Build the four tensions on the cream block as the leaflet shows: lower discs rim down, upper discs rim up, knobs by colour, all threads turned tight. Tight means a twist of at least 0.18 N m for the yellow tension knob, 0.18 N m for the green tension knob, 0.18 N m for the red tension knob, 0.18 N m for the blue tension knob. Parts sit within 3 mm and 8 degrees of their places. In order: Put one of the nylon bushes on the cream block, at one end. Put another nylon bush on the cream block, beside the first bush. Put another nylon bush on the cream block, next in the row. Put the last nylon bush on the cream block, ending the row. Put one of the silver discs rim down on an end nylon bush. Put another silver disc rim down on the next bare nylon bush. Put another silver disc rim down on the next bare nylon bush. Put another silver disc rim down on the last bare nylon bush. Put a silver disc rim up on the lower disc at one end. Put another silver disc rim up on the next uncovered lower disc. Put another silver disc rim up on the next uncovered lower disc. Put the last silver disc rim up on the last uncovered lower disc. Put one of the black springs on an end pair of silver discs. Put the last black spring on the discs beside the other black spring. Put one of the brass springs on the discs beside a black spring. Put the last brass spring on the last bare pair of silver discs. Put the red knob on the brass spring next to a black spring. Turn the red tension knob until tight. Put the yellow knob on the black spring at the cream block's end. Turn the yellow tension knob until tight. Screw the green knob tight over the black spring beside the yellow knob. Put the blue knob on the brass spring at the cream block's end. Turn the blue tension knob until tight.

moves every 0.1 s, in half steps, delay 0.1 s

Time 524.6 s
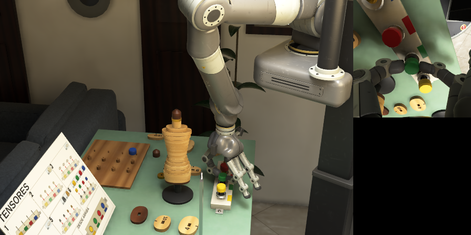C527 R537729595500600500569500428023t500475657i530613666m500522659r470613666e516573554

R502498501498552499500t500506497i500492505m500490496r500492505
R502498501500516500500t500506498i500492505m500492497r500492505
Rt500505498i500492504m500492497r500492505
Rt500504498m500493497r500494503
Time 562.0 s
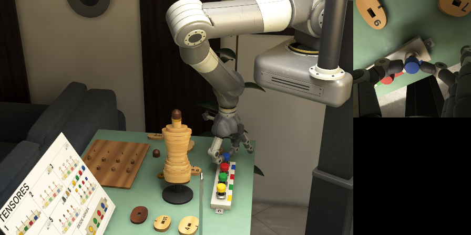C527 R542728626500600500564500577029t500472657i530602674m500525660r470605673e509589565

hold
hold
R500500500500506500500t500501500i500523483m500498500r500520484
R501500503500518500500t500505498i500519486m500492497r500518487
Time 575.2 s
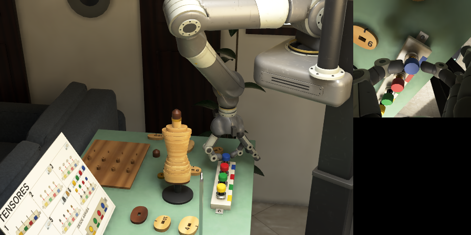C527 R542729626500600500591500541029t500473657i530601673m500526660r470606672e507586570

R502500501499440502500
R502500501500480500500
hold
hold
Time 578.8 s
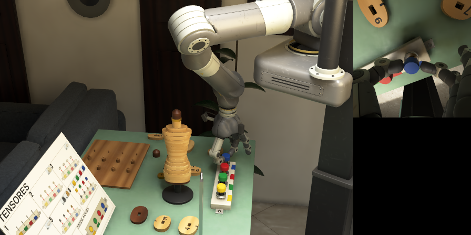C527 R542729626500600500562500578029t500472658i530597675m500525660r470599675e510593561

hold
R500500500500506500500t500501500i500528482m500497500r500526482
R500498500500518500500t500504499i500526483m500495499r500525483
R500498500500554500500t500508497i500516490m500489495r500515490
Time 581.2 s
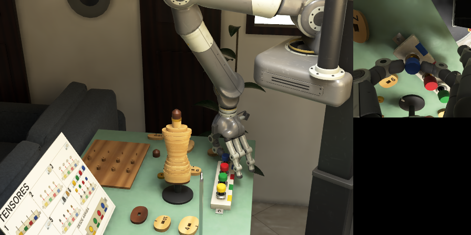C527 R542729626500600500568500426028t500474658i530597675m500526660r470600674e503573598

R500500500499394502500
R500500500499394502500
R500500500502392501500
R500500500502394501500
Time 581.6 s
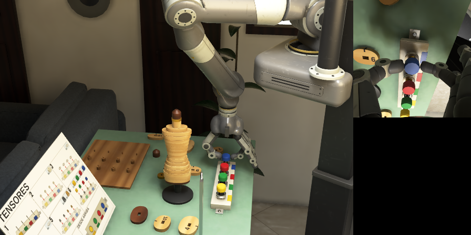C527 R542729626500600499600500501029t500473658i530597675m500525660r470600674e505582578

R503500499499394502500
R502500501499400502500
R502500501502440501500
R502500501500482500500
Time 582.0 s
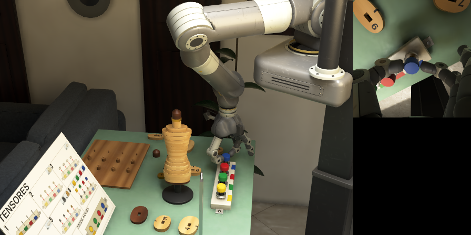C527 R542729626500600500568500573029t500473658i530597676m500525660r470600674e510592562

hold
hold
R500500500500506500500i500528481m500497500r500525483
R500500500502518501500t500504499i500527483m500496499r500523484
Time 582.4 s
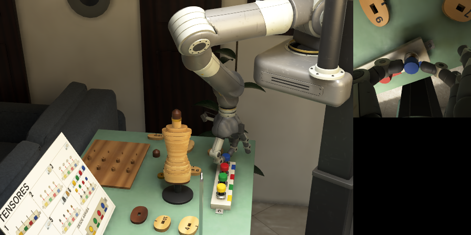C527 R542729626500600500562500579029t500473658i530597676m500525660r470600674e510593561

R501500503500554500500t500508497i500517489m500490496r500514490
R499500502499590502500t500511496i500495503m500486493r500496503
R499500502500606500500i500492506
R501498503500608500500t500510496i500492506r500492506
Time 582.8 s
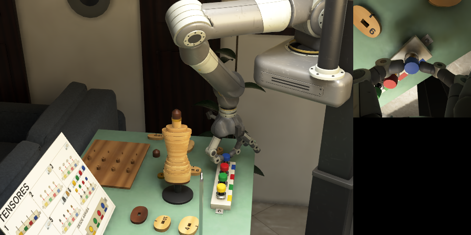C527 R542729626500600500587500549024t500475657i530618663m500522659r470618662e508588568

R501498503500608500500t500509496i500492505m500488495r500492505e484458579
R501498503498608499500t500508497i500492505m500489496r500492505
R501498503498608499500t500507497i500492505m500490496r500492505
R501498503498608499500t500506497i500492505m500491496r500492505
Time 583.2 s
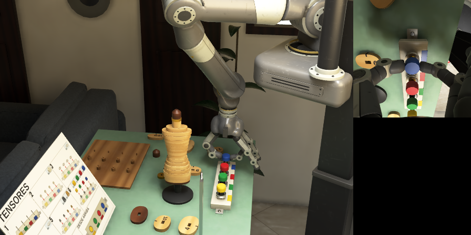C527 R542729626499600500595501469023t500475657i530607670m500523659r470608669e504579585

R501500503499608497500t500505498i500492504m500492497r500492505
R501500503499602497500i500493503m500493497r500494503
R499498502500562500500t500504498i500495502m500494497
R499498502500520500500i500497502
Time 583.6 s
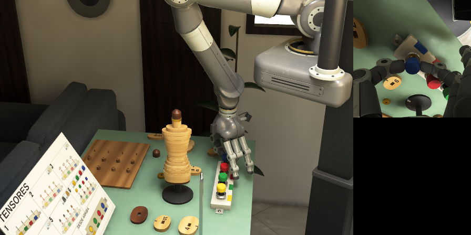C527 R542729626500600500542500409024t500476657i530598675m500523660r470600675e504571604

Ri500498501r500497501
Rm500492496r500497501
Rt500503499m500493498r500498501
R500500500500494500500t500501499i500501500m500497499r500501500
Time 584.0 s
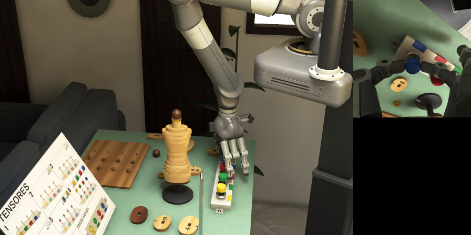C527 R542729626500600500534500406025t500476657i530595676m500524660r470596676e504571606

R500500500500482500500t500499500m500501500r500502499
R502500501500448500500t500498500m500502500r500502499
R502500501500412500500
R500500500500394500500
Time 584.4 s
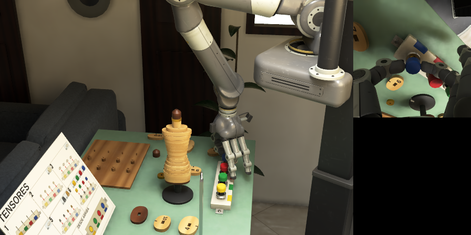C527 R542729626500600500552500415027t500475658i530596676m500526660r470597675e504572602

R498500499500392500500
R500500500499394502500m500499500
R500500500499394502500
R501500498502394501500
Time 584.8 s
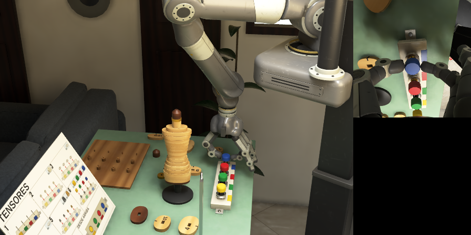C527 R542729626500600499598500480029t500474658i530596676m500526660r470598675e504580582

R501500498502394501500
R502500501499392502500
R502500501499400502500
R502500501500440500500
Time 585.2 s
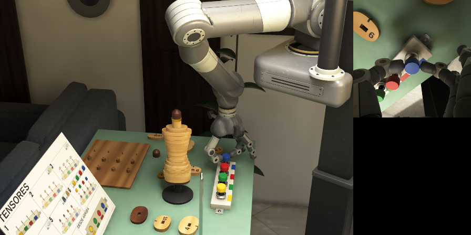C527 R542729626500600500580500559028t500473658i530596676m500525660r470598675e509590565

hold
R502500501499498502500
Rt500501499
R502500501500502500500
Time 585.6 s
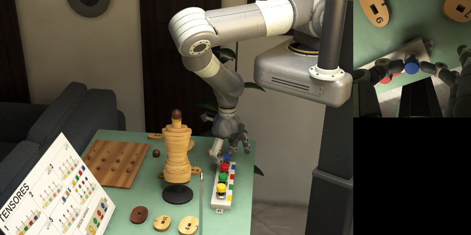C527 R542729626500600500561500579029t500473658i530596676m500525660r470598675e510593560

Rt500502499
hold
Rt500501500i500529481m500497500r500527482
R502500501500506500500t500503499i500527482m500495498r500525483
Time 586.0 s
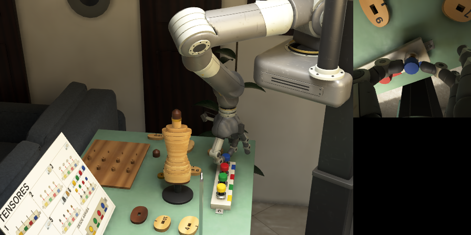C527 R542729626500600500562500579029t500473658i530596676m500525660r470598675e510593560

R502500501500518500500t500507497i500517489m500488495r500515490
R502500501500552500500t500511495i500500499m500485492r500495504
R502500501500588500500i500495504m500487494r500492506
R500498500500606500500t500510496i500495504r500492506e479456565
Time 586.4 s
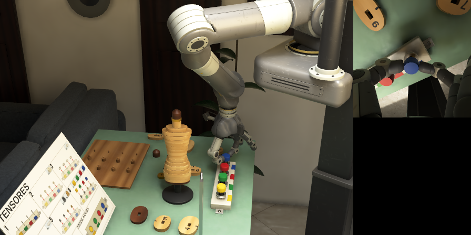C527 R542729626500600500576500565024t500474657i530616664m500521659r470618662e509591564

R499498502500608500500t500509497i500496503m500489496r500492505
R499498502500606500500t500508497m500490496r500492505
R499498502500606500500t500507497i500497502m500491496r500492505
R501500503500608500500t500506498m500492497r500492505
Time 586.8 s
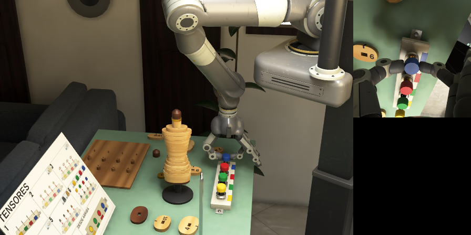C527 R542729626499600500599501488023t500475657i530610669m500522659r470607670e505581579

R499500502498608499500t500505498m500493497r500493504
R499498502498606499500i500499500m500494498
R499500502498598499500t500504498i500499501m500494498
R499500502500560500500i500498501m500494498r500498501
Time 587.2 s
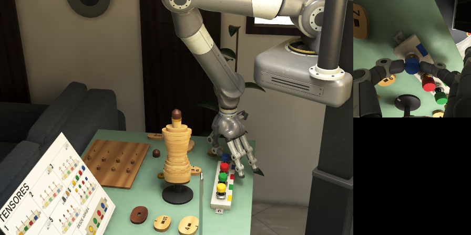C527 R542729626499600500558500419024t500475657i530608670m500523659r470599675e503573599

R499500502500520500500i500496502
Ri500498501
Ri500497502m500493497r500499500
Ri500496502r500499500
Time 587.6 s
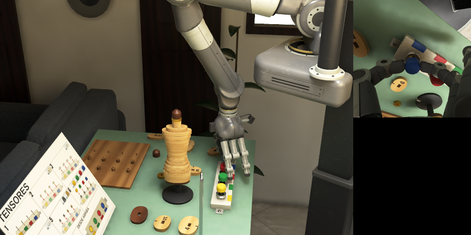C527 R542729626500600500534500406024t500475657i530604672m500523660r470598675e504571605

hold
R499500502500496500500t500502500i500499500m500496499
R499500502500492500500t500501500i500504498m500500501
R499500502500466500500t500498500m500501500
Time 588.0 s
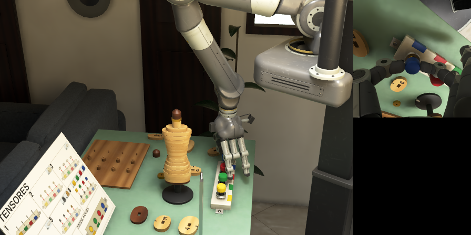C527 R542729626500600500535500406025t500475657i530600674m500523659r470597676e504571605

R501500503500426500500m500501500
R500500500500400500500
R501500498500392500500
R501500498500392500500
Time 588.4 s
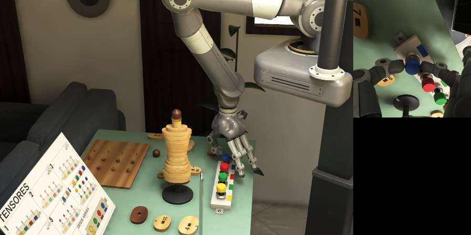C527 R542729626500600500575500434028t500474657i530605672m500525660r470597675e503575594

R500500500501394503500
R500500500501394503500
R500500500500394500500
R500500500500394500500
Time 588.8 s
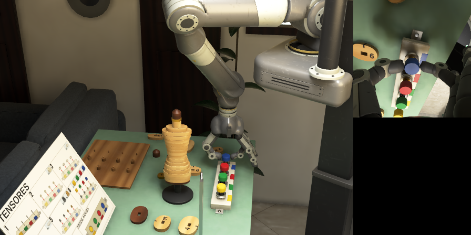C527 R542729626500600500599500512029t500473657i530605672m500525660r470597675e506584574

R502502501499394502500
R503500499499418502500
R503500499502462501500
hold
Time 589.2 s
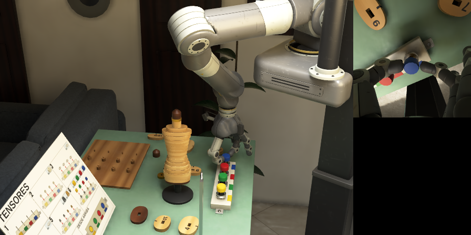C527 R542729626500600499564500576029t500473658i530605672m500525660r470597675e510593561

hold
Rt500501499
R502500501499504502500t500502500i500519485m500498500r500528482
R502500501500508500500t500505498i500516488m500493497r500524485
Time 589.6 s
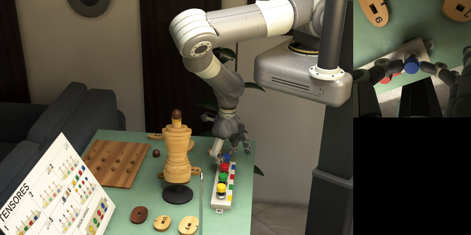C527 R542729626500600500562500579029t500473657i530605672m500525660r470597675e511594559

R501500503498534499500t500509497i500507495m500487494r500513492e490488516
R499500502500574500500t500513495i500492505m500483491r500495503
R499500502500600500500t500510496i500492506m500488494
R499498502500608500500i500492505m500489495r500492505
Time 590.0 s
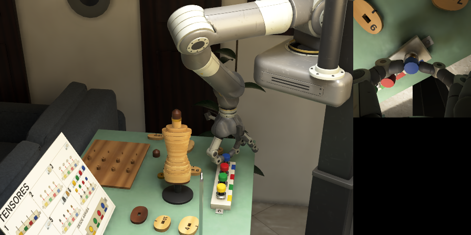C527 R542729626500600500582500557023t500474657i530616664m500521658r470615664e509591563

R501498503500608500500t500508497i500492505m500489496r500492505
R501498503500606500500t500507497i500492505m500490496r500492505
R501498503498606499500t500506498i500492505m500491497r500492505
R501500503498608499500i500492504m500492497r500492505
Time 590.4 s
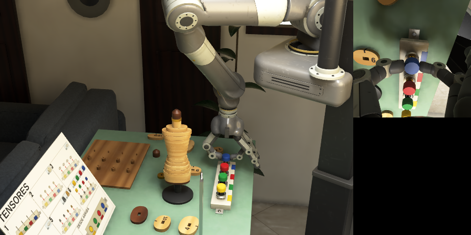C527 R542729626499600500598501478023t500475657i530606671m500522659r470606671e504581580

R501500503500608500500t500505498i500492504m500494497r500492504
R501498503500608500500t500504499m500495498
R499500502498582499500i500496502r500497501
R501500503498538499500r500498501
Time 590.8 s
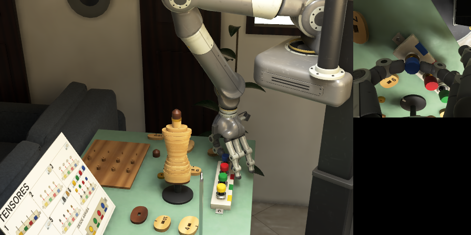C527 R542729626499600501549501413024t500475657i530597675m500523659r470597676e503573600

hold
Rm500492497
hold
R499500502500496500500t500502499m500496499
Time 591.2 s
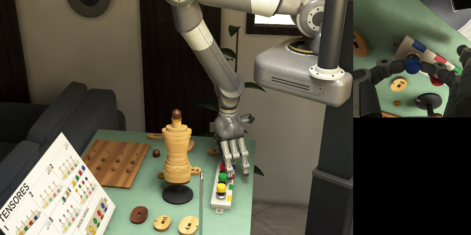C527 R542729626499600500534500406024t500476658i530595676m500523660r470595676e504572605

R499500502500492500500t500499500m500499500
R499500502500468500500t500498500m500501500
R500500500500432500500t500498500m500502500
R500500500500408500500
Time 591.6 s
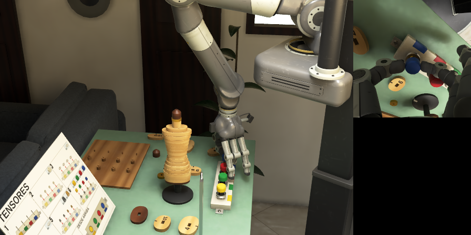C527 R542729626500600500544500410026t500475658i530595676m500525660r470595677e503572602

R500500500500400500500
R500500500500400500500
R500500500499400502500m500499500
R501500498501402503500
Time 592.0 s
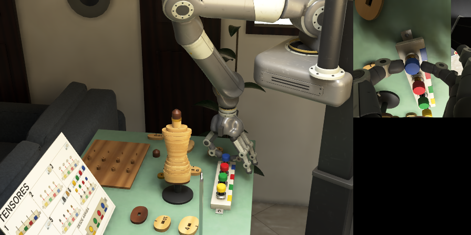C527 R542729626501600500593499464029t500473658i530595676m500526660r470595677e504579585

R501500498501402503500
R500500500500402500500
R502500501500402500500
R502500501499424502500
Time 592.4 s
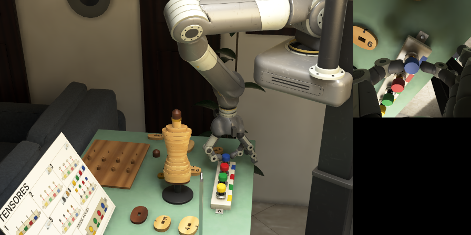C527 R542729626500600500592500539029t500473658i530595676m500525660r470595677e507588568

R502500501499464502500
hold
hold
hold
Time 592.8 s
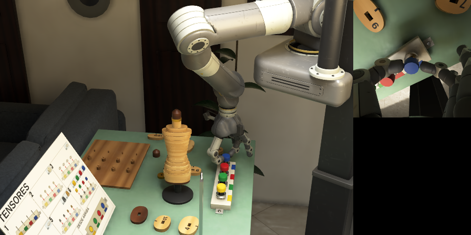C527 R542729626500600499573501569029t500473658i530595676m500525660r470595677e510593562

R503500499502508501500t500502499i500529481m500498499r500530481
R503500499502518501500t500505498i500525484m500492497r500526484
R503500499500550500500t500510496i500515491m500485493r500515491
R500500500498584499500t500512494i500493505m500482491r500495503e481468553
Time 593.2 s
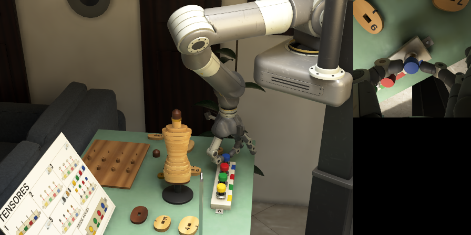C527 R542729626499600500577500564027t500473658i530614665m500523659r470615665e510592562

R499500502498598499500t500510496i500492506m500487494r500492506
R502498501500598500500i500492505r500492505
R501498503500598500500t500508497i500492505m500489495r500492505
R501500503499598497500i500492505m500490496r500492505
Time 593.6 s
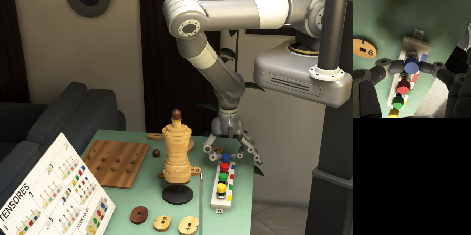C527 R542729626499600500600501499023t500475657i530609668m500521659r470611668e505584575

R501500503499598497500t500507498i500492505m500491497r500492505
R501498503500600500500t500506498i500492504m500492497r500492504
R501498503500600500500t500505498m500493497r500495503
R501500503498592499500t500504498i500496502m500494497r500496502
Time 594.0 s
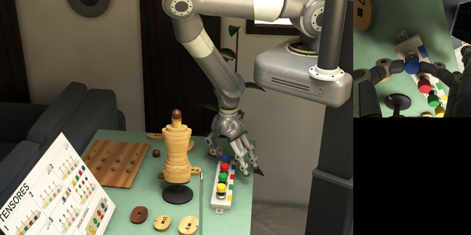C527 R542729626499600500571501430024t500475657i530600674m500522659r470601674e503576592

R501500503498556499500t500503499i500497501m500494498r500497501
Rm500494498r500498500
Rt500503499m500493497r500498500
Rm500492497r500498501
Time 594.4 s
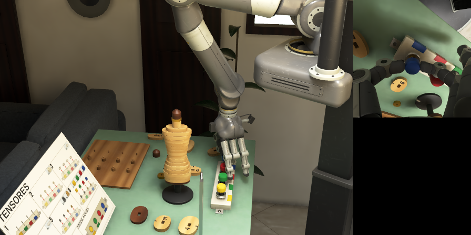C527 R542729626500600500534500406025t500475657i530595676m500523660r470596676e504572604

Rt500503499m500494498r500499501
R500500500500494500500t500501500m500498500
R500500500500484500500t500499500m500501500r500501499
R500500500500452500500t500498500m500502500r500501499
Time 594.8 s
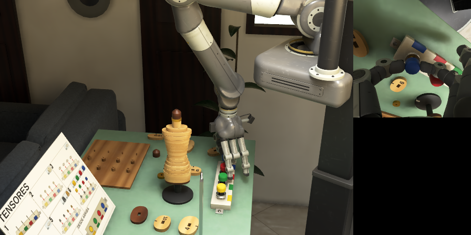C527 R542729626500600500536500407025t500475658i530595676m500523660r470595676e504572603

R500500500500420500500
R500500500500406500500
R500500500500406500500
R500500500501406503500
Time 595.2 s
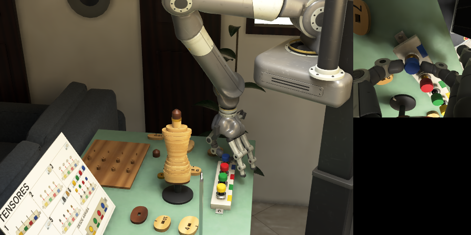C527 R542729626500600499578499437029t500473658i530595676m500525660r470596675e503576591

R500500500501406503500
R501500498500406500500
R500502500500406500500
R502502501502406501500
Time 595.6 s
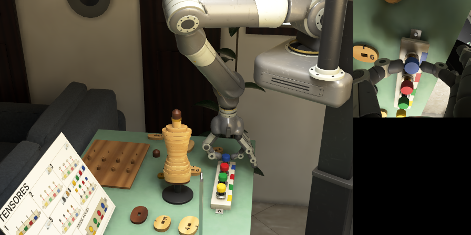C527 R542729626500600500600500506029t500473658i530595676m500525660r470596675e506584574

R502500501501412503500
R502498501499446502500
R502500501
hold
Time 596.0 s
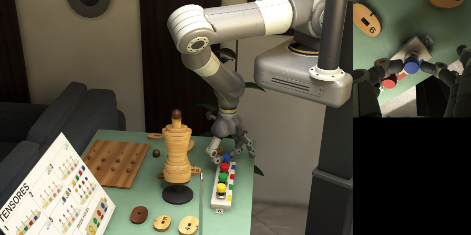C527 R542729626500600500579500561029t500472658i530595676m500525660r470596675e510592562

R500500500500500500500
hold
Rt500501500i500530481m500496500r500529482
Rm500495500
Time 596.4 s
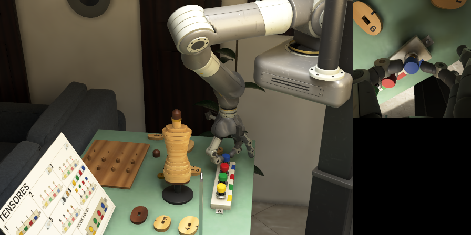C527 R542729626500600500578500562029t500472658i530595676m500525660r470596675e510592562

hold
Rm500499500
Rt500508497i500500499m500490495r500499501
Rt500514493i500495504m500481489r500493506
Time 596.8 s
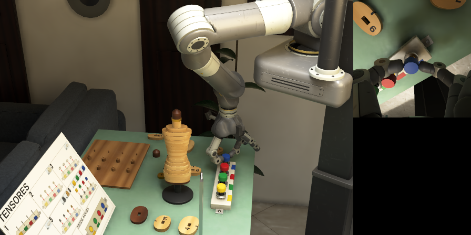C527 R542729626500600500578500562027t500472658i530624658m500522660r470624658e510592562

Rt500519491i500492506m500474484
Rt500517491i500492506r500492506
Rt500518491i500492506m500474485r500492506
Ri500492505r500492506
